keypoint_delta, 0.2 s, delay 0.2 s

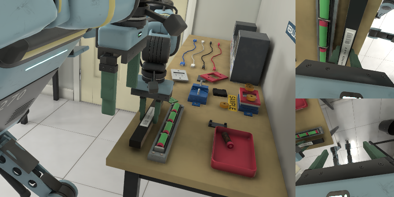R -26 211 463, 0 100 0, -26 0 -97, 110. L 43 416 753, 0 100 -1, -97 0 26, 30. Base. Camera 446, 4 42 90, 100 -9 0

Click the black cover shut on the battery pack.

R500500500 L500470500529500492470500508
